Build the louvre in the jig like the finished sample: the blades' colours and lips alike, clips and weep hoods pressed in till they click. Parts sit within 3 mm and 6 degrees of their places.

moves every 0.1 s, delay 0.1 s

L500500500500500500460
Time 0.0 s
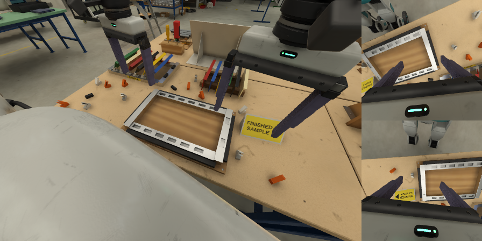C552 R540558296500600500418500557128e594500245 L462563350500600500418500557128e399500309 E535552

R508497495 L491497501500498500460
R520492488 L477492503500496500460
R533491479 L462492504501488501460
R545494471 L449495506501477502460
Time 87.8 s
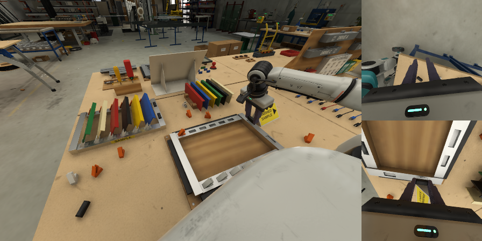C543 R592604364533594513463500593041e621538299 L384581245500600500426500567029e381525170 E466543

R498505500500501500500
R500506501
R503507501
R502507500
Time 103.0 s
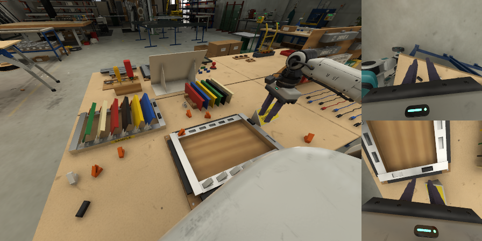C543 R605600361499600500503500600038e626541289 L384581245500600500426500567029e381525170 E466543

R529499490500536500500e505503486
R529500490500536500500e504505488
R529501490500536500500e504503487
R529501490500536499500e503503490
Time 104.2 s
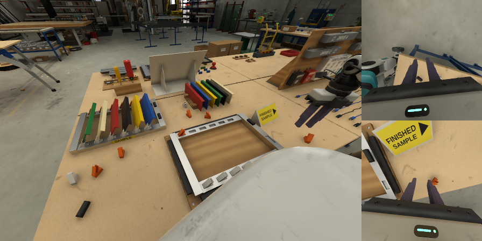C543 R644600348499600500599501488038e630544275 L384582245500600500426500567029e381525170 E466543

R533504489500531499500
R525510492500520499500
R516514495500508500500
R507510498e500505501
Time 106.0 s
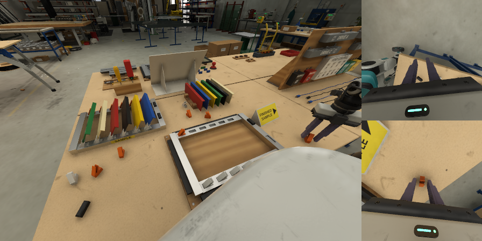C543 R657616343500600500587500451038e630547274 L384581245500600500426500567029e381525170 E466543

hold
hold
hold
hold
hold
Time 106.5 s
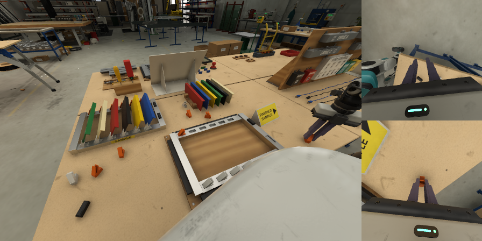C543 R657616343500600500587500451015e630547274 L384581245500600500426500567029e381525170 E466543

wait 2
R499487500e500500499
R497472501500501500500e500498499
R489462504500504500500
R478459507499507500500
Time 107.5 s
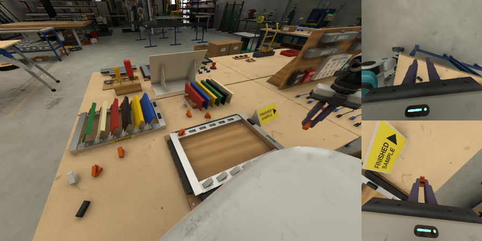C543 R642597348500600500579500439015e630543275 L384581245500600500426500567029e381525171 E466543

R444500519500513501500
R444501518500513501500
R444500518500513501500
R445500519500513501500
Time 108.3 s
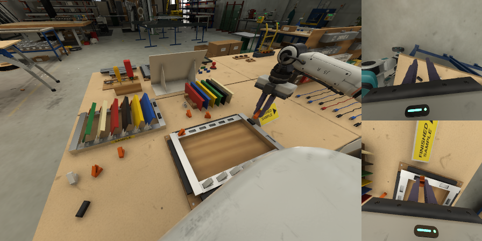C543 R593596364500600499550499413015e622539296 L384581245500600500426500567029e381525171 E466543

R451510516501509501500
R461517513500506500500
R478520508
R492518503
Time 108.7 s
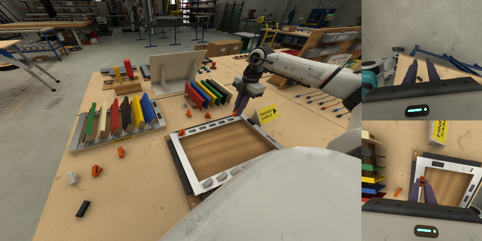C543 R572600371501600499537499407015e613537309 L384581245500600500426500567029e381525170 E466543

R499511500
hold
hold
hold
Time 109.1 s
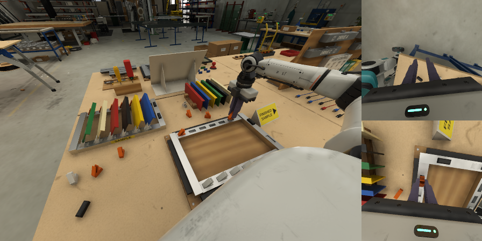C543 R570606372500600500537500407015e612537310 L384581245500600500426500567029e381525170 E466543

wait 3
R501503501500500501500
R501506501
R500507500
R498506500
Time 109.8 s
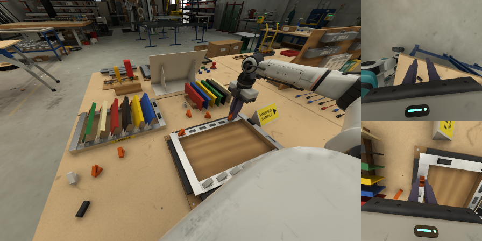C543 R570607372499600499537500407015e613538310 L384581245500600500426500567029e381525170 E466543

R499506500
R500507500
R501508500
R500509500
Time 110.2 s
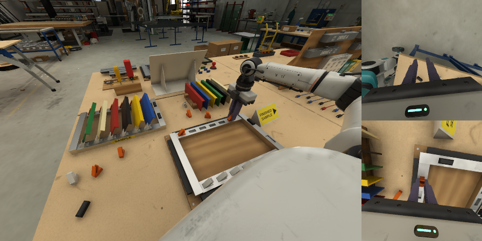C543 R570610372499600500537500407015e612538310 L384581245500600500426500567029e381525170 E466543

R500510500
R500513500
hold
hold
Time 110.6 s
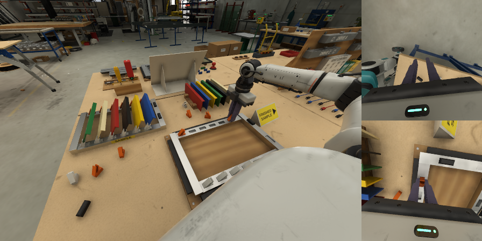C543 R570611373499600500537500407015e612538311 L384582245500600500426500567029e381525171 E466543

R501507500
R501501500
R500498500
R500497500
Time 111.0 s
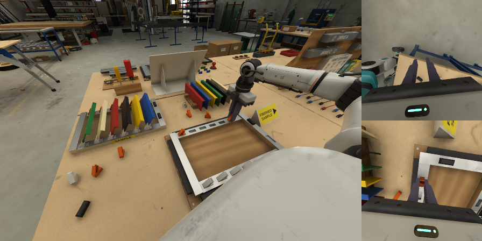C543 R570611372499600500537500407015e613538310 L384581245500600500426500567029e381525170 E466543

R500496500
hold
hold
hold
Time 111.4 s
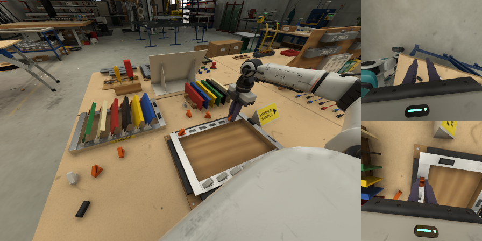C543 R570610372499600500537500407015e613538310 L384581245500600500426500567029e381525170 E466543

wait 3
R500500500
R500502500499500500514
R500502500
hold
hold
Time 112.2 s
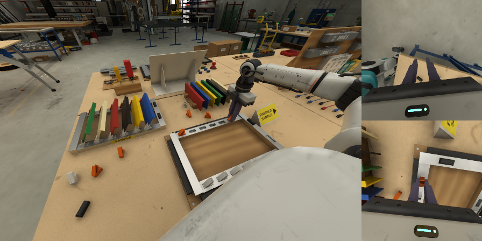C543 R570611372499600500537500407024e612538311 L384581245500600500426500567029e381525171 E466543

hold
hold
R500488499
R498477500500499500500
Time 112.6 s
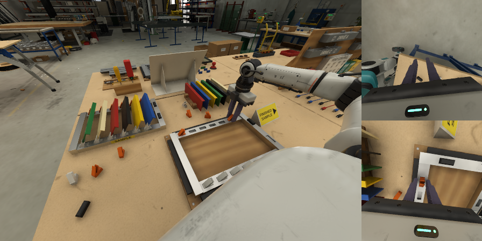C543 R570611372499600499537500407029e612538311 L384581245500600500426500567029e381525170 E466543

R488474504500493500500
R477479507500486500509
R469487510500476500500e481493519 Le500501500
R465494511500468500500
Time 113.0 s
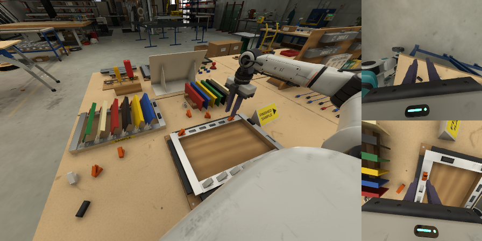C543 R565601373499600499547500412029e610537313 L384581245500600500426500567029e381525170 E466543

R464498511501464500500
R465501510500463500500
R465500511500463500500
R464499511501463501500
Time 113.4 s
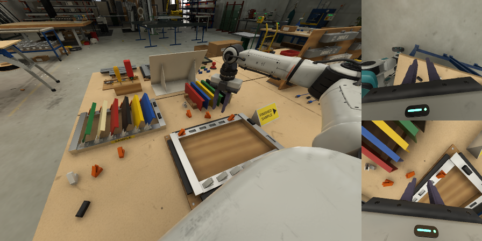C543 R549600378500600499585500447038e599535322 L384581245500600500426500567029e381525171 E466543

R465500511501464501500
R465500511501464500500
R465500511501463500500
R464500511501463500500
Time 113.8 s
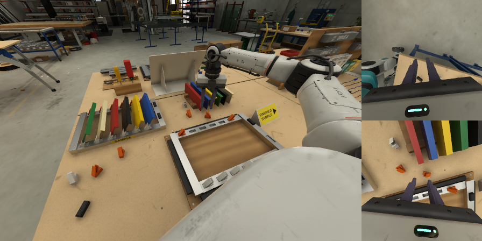C543 R534599383500600499600500500038e586535330 L384581245500600500426500567029e381525171 E466543

R463502511500465500500e465497511
R463505511500468500500e463499510
R472510509501479501500e474502506
R484515505501491501500
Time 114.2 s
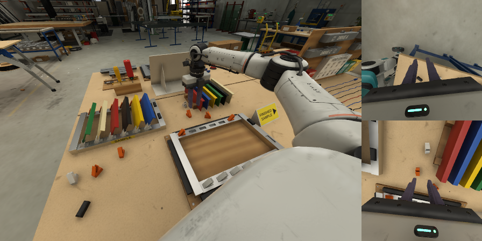C543 R518600388500600499586500551038e570534335 L384582245500600500426500567029e381525170 E466543

R493510503
hold
hold
hold
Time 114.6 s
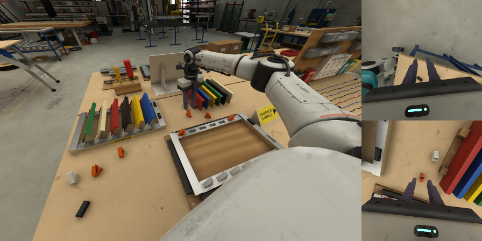C543 R513604389499600500582501557038e566535336 L384581245500600500426500567029e381525170 E466543

hold
hold
hold
R501513499500500499500
R501526498
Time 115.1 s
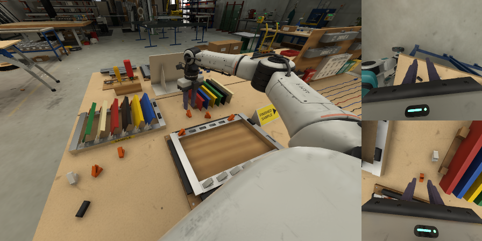C543 R513605389499600500582500557038e566535336 L384581245500600500426500567029e381525171 E466543

R500530499
R500524500
R500514500
hold
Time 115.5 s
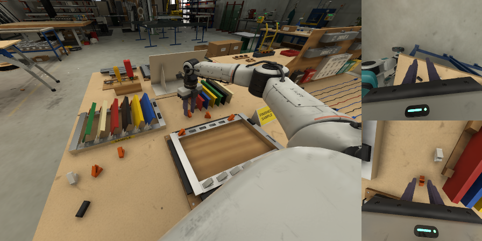C543 R513616389500600500582500557038e566540336 L384581245500600500426500567029e381525170 E466543

hold
R500499500500500500462
hold
R500500500
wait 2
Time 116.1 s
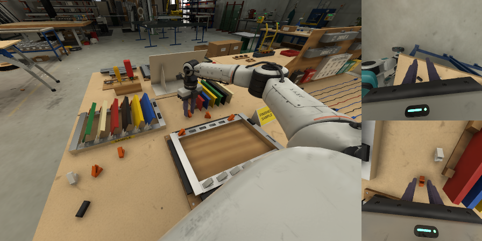C543 R513616389500600500582500557026e566540336 L384581245500600500426500567029e381525170 E466543

hold
hold
hold
R501485499500504500500
R502471497500510500500
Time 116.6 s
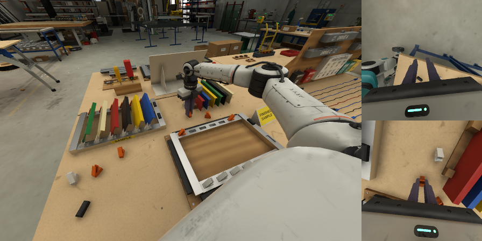C543 R513616388500600500582500557015e566540336 L384581245500600500426500567029e381525170 E466543

R507468493500521500500
R512473489500532500500
R516480485500537500500
R520487482499538500500
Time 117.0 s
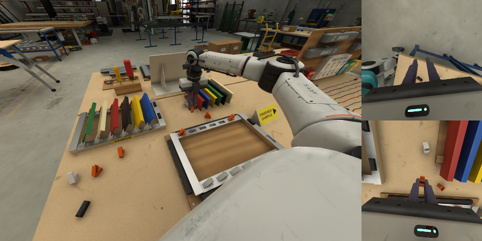C543 R517603385500600501597500523015e572535335 L384581245500600500426500567029e381525170 E466543

R522492480499538500500
R522496479499538500500
R522498479499538500500
R522499479499538500500e525498488
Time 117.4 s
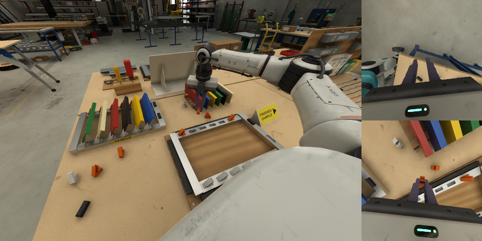C543 R527600376500600501594500466015e584534331 L384581245500600500426500567029e381525170 E466543

R522500479500539500500e526498486
R523502479500538500500
R524503478499537500500
R524506478499533500500
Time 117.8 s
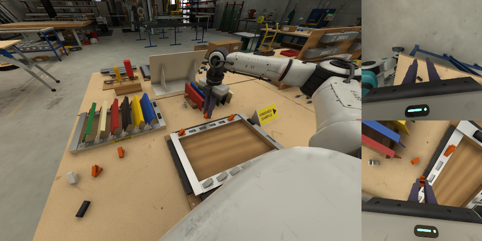C543 R537600367500600501560501420015e597535324 L384582245500600500426500567029e381525170 E466543

R517512484499521500500
R509516492499508500500
R503512497
hold
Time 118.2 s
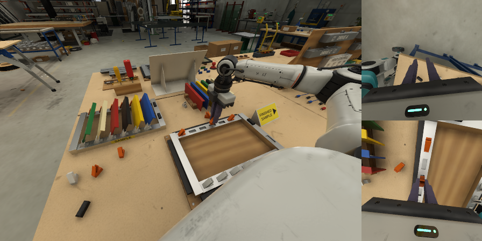C543 R543605361500600500537500407015e604536318 L384582245500600500426500567029e381525170 E466543

hold
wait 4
R501502501
R501505502
R500507501
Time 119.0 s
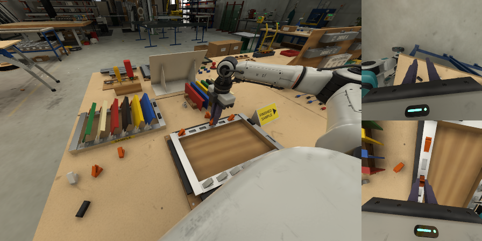C543 R543606361500600500537500407015e605537318 L384582245500600500426500567029e381525170 E466543

R499507499
R499506499
R500506500
R501508500
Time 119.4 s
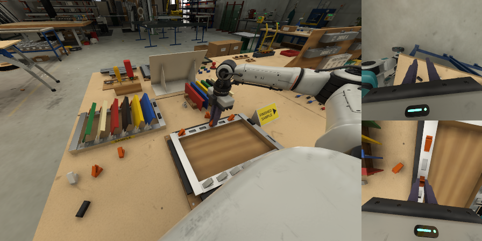C543 R543609361500600500537500407015e604537318 L384582245500600500426500567029e381525171 E466543

R501510500
R500510500
R500512500
hold
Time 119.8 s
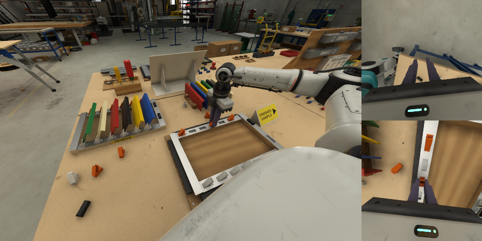C543 R543611362500600500537501407015e604538319 L384582245500600500426500567029e381525171 E466543

hold
R501506500
R501501500
R501498500
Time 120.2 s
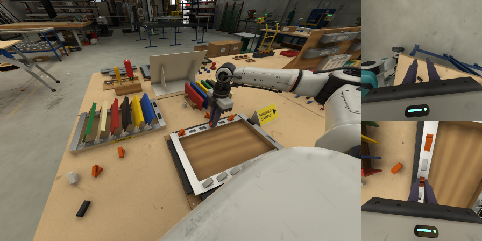C543 R543611361500600500537500407015e604538319 L384582245500600500426500567029e381525171 E466543

R500496501
hold
hold
R500496500
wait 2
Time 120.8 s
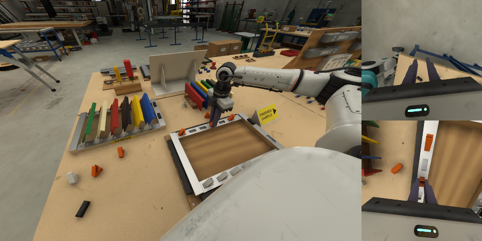C543 R543611361499600500537500407015e605538318 L384581245500600500426500567029e381525170 E466543

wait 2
R500500500
R500503500500500499514
hold
R500501500
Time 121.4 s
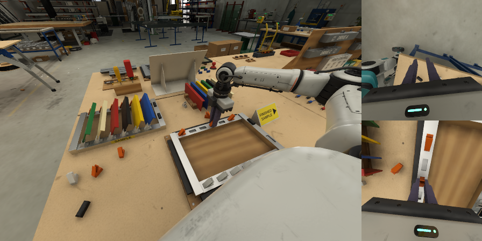C543 R543611361500600500537500407015e604538318 L384582245500600500426500567029e381525170 E466543

hold
hold
hold
hold
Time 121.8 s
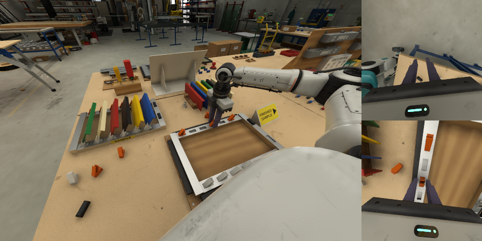C543 R543611361500600501537500407029e604538318 L384582245500600500426500567029e381525170 E466543

R500489500
R500478501500501500500
R500472505500505500500
R499472512499510500509
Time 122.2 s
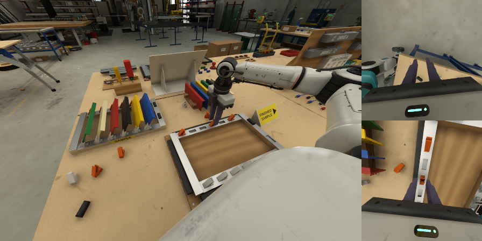C543 R543605362500600501536501407029e604537318 L384582245500600500426500567029e381525171 E466543

R497478528499519500500e483491512
R497488543500528499500
R497500548500530499500
R497511543500527500500
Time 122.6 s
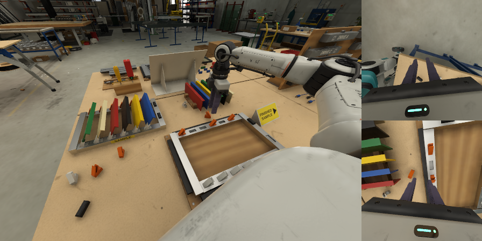C543 R542596376500600500504500400038e598533323 L384581245500600500426500567029e381525171 E466543

R499518528501518500500
R500520512
R500514503501502500500
hold
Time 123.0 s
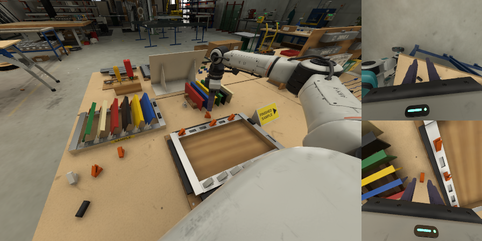C543 R541604386500600499482499402038e589535328 L384581245500600500426500567029e381525171 E466543

R500500500501500500500
hold
hold
hold
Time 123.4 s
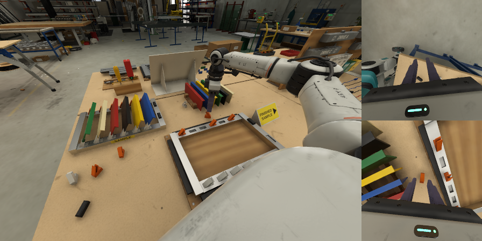C543 R541604386500600500482500402038e589535328 L384581245500600500426500567029e381525171 E466543

hold
R499514499e499499500 Le500495498
R499526499500499500500
R500529499
R500525499
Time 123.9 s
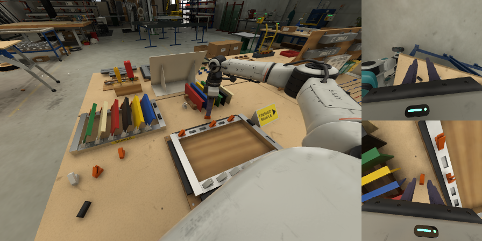C543 R541613386500600500483500402038e589537329 L384583245500600500426500567029e381525170 E466543

R500513500
R500504500
hold
R500500500500500500462
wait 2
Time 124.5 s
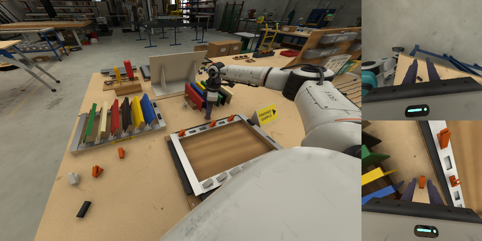C543 R541618385500600500483500402038e588539329 L384583245500600500426500567029e381525170 E466543

hold
hold
hold
hold
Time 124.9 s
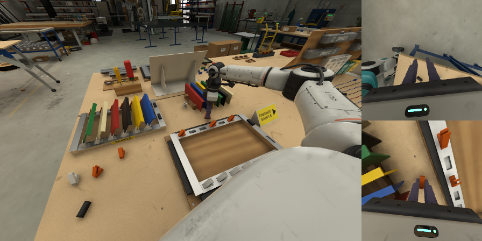C543 R541618385500600500483500402016e588539329 L384583245500600500426500567029e381525170 E466543

hold
R500489500500495500500
R500479499500488500500
R501479499500477500500
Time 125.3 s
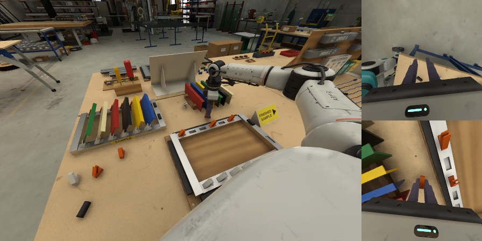C543 R541615385500600500488500401016e589539328 L384583245500600500426500567029e381525170 E466543

R502486498500468500500
R502490498500465500500
R502491498500465500500
R502491497499464500500
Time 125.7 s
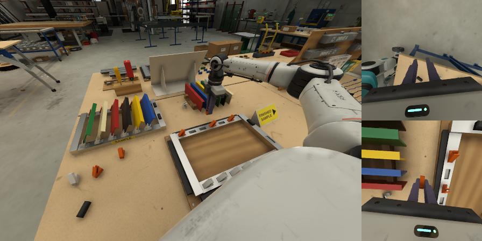C543 R542608385500600500535500406016e590537328 L384583245500600500426500567029e381525170 E466543

R503492497499464500500
R504493496500464500500
R504493495500464500500
R504494494500464500500
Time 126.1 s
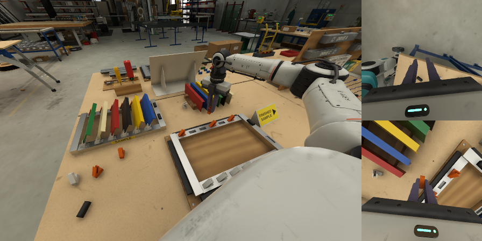C543 R543605383500600500579500438016e592536327 L384583245500600500426500567029e381525170 E466543

R505495494500464500500e507496495
R506495494500464500500
R506496493500465500500
R505497493499465500500
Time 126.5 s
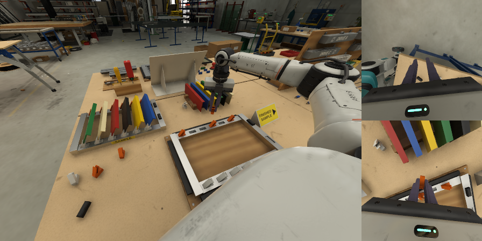C543 R545603380500600500599500488016e595535325 L384583245500600500426500567029e381525170 E466543

R506498493499464500500
R506499493500464500500
R506500493500464500500
R506500493500464500500
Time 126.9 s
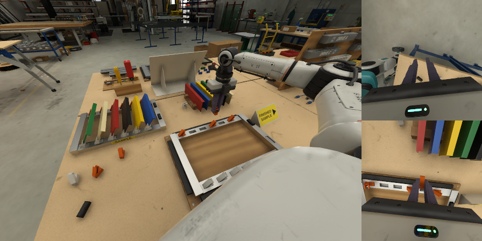C543 R548602377500600500591500542016e599536323 L384583245500600500426500567029e381525170 E466543

R506500492499464500500
R506500492499464500500
R506500493500464500500
R506500493500464500500
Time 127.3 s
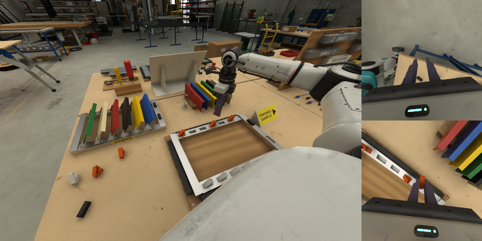C543 R550602374500600500555500583016e602536320 L384583245500600500426500567029e381525170 E466543

R506500493499464500500
R506501492499465500500
R506502492500465500500
R507502491500464500500
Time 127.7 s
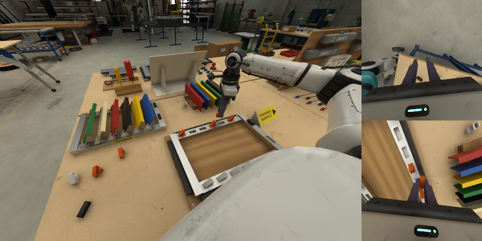C543 R553602371500600500505500600016e605537318 L384583245500600500426500567029e381525170 E466543

R508504490499466500500
R506510492499478500500
R504515495500490500500
R502511498
